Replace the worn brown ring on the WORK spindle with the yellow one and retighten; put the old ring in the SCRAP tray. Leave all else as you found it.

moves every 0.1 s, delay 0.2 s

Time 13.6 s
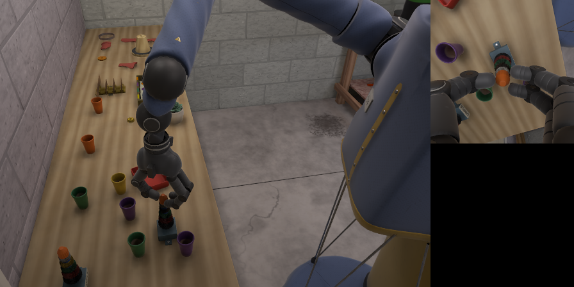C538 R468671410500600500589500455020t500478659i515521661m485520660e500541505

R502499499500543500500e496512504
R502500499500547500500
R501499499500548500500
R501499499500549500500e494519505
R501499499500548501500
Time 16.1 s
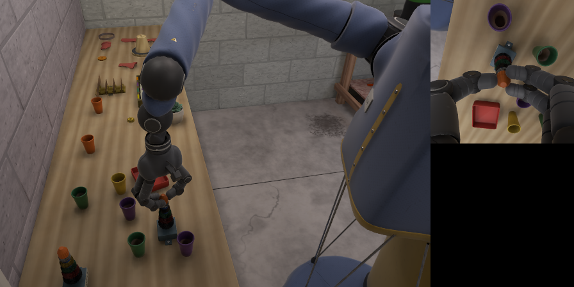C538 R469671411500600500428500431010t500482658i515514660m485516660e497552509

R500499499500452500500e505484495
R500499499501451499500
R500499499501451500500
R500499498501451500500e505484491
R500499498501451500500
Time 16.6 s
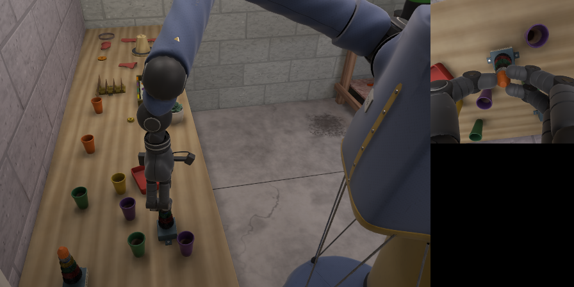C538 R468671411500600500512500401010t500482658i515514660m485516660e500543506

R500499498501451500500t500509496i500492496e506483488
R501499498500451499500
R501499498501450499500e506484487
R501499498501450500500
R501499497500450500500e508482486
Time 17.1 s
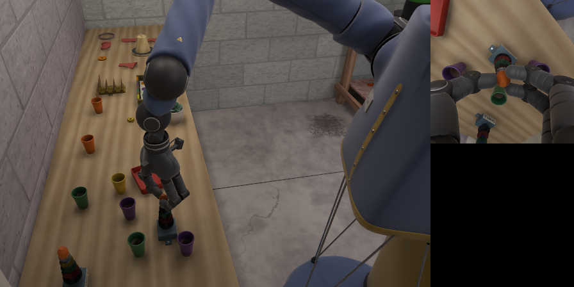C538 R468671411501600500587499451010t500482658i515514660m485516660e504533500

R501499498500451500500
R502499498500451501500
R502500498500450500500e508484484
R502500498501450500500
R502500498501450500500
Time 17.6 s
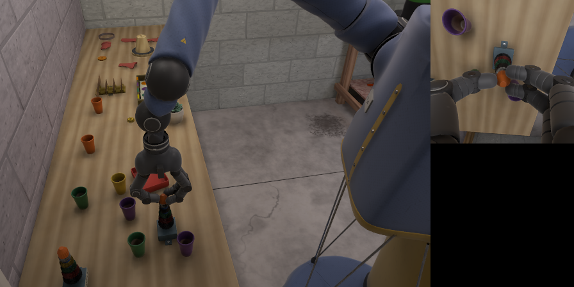C538 R468671410501600500591500542010t500482658i515514660m485516660e509523493

R502500498500449500500e509485482
R503500498500448500500
R503500498500448500500
R503500499500449500500e511486481
R503500499500449500500
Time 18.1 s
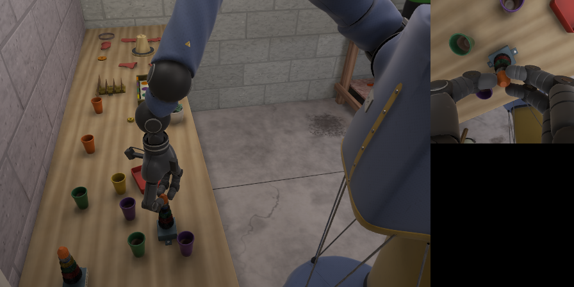C538 R468671410500600501516499599010t500482658i515514660m485516660e515513482

R503500499500448500500e512487479
R503500500500448499500
R503500500500449499500
R502500500500449500500e511490477
R502500500500452500500t500506497i500494497m500493496
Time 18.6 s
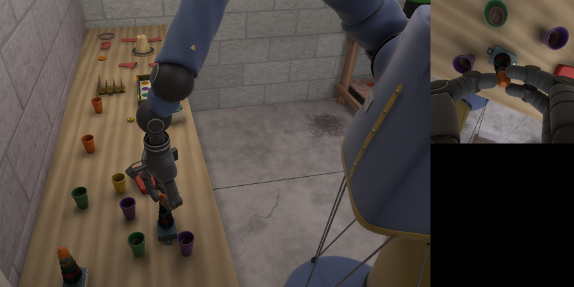C538 R468671410500600501427500568010t500482658i515514660m485516660e522505470

R502500500500467499500t500502499i500498499m500498499
R502500500500489499500t500499500i500501500m500501500e494506509
R501500500499516500500t500497500i500502500m500502500e481517532
R501500500499537500500t500496500i500503500m500503500
R500500500500548500500i500503500m500503500
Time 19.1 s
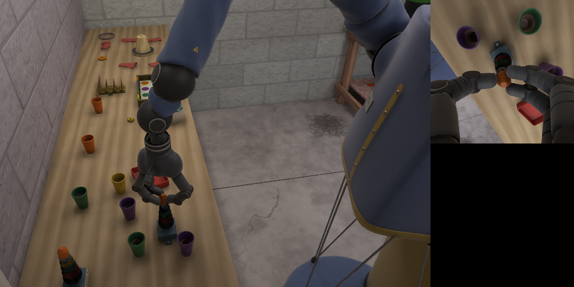C538 R469671410500600500407500536013t500481658i515515660m485518661e523505470

R501499498500551501500t500498500i500503500
R501499497500551501500
R501499499500551500500t500501500i500503500
R500499499500551500500i500502500
R500499499500551501500e488518515
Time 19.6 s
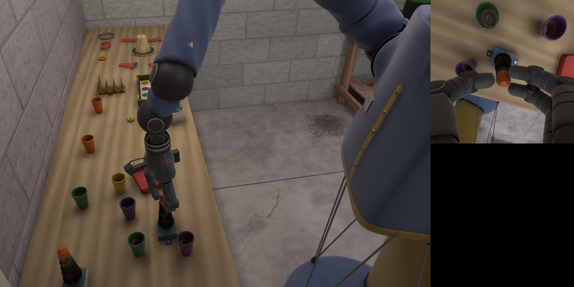C538 R468671410500600500474500597019t500477658i515519660m485520661e514514484

R500499499500551501500m500500499
R501499499500551500500
R501499499500551500500e488520514
R500499499500551500500
R500499499500551500500
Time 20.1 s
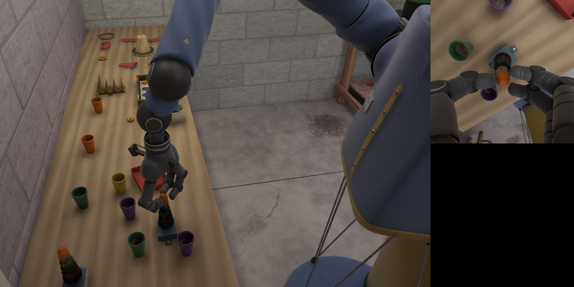C538 R468671410500600500565500576019t500478658i515520660m485520660e508523494

R500500500500551500500e490521511
R501500500501550500500
R501499499501549500500
R501499499500549501500e492519510
R501499500500548501500
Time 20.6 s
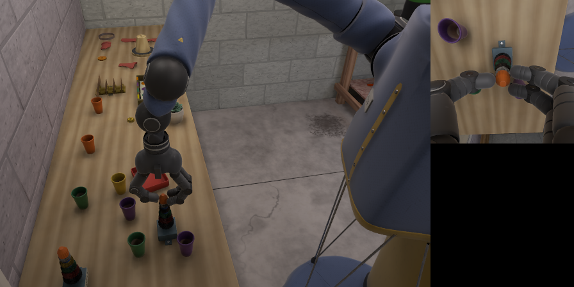C538 R468671410500600500599500489019t500478658i515520660m485520660e503534501

R502499499500549500500
R502499499500549500500e493519507
R501499500500548500500
R501499499500548500500e494517506
R501500499500548500500
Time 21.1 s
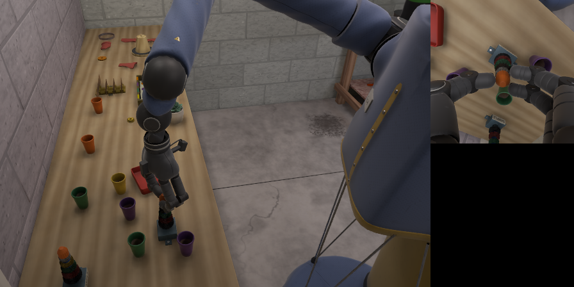C538 R468671411500600500551500414019t500478658i515520660m485520660e500543506

R502499499500549500500
R502499499500549500500e495517504
R501499499500549500500
R501499498501548501500
R501499498501549501500e496516504
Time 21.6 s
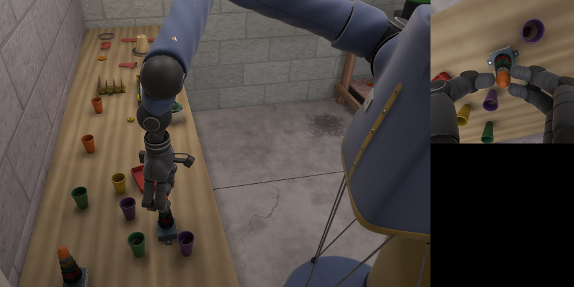C538 R468671411500600500462500407019t500478658i515520660m485520660e497552510

R502499498500548500500
R501499499500548500500e496516503
R501500498500543500500t500505500i500495499m500495500e498508502
R501499498500528501500e501495498
R501499498500514501500t500501500i500495500e503487496
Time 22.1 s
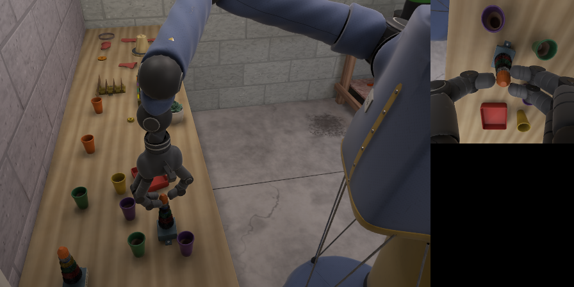C538 R469671411500600500404500472018t500479658i515520660m485520660e495559511

R501498499500505500500t500498500i500495500m500495500
R501499499m500501500
R501499499500500500500t500501499i500499499m500499499
Rt500506497i500497498m500496497
Rt500510495i500494496m500492496
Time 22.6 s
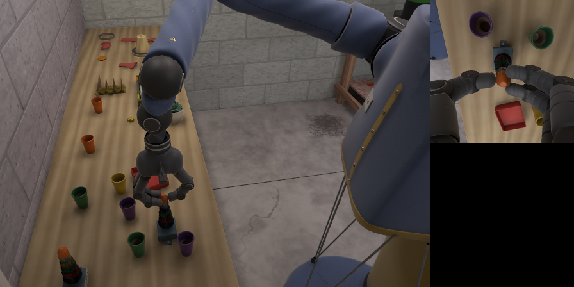C538 R469671410500600500401500485013t500479659i515514660m485517660e496555510

R501499499t500507497i500495497m500493497
R501499499500499500500t500507497i500494497m500492496
R501499499500484500500t500505498m500493497
R501499500501464500500
R501499500501455500500t500506497e503487494
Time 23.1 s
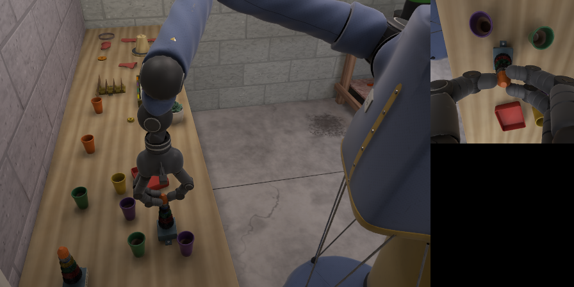C538 R469671410500600500403500475011t500482658i515514660m485517660e496555510

R500499499500453499500m500492496
R500499499500453499500t500508495i500493496m500490495e504486495
R500499499500452500500i500493496
R500499499501452500500e504485493
R500499499501452500500
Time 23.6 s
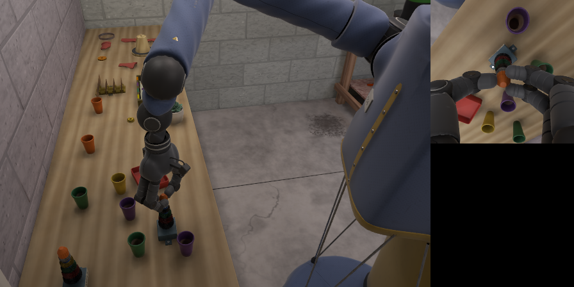C538 R468671411500600500458500409010t500482657i515514659m485516660e499547507

R500499499501451500500e505484491
R500499499500450499500
R500499499500451499500e506483490
R500499498501450500500
R500499498501450500500
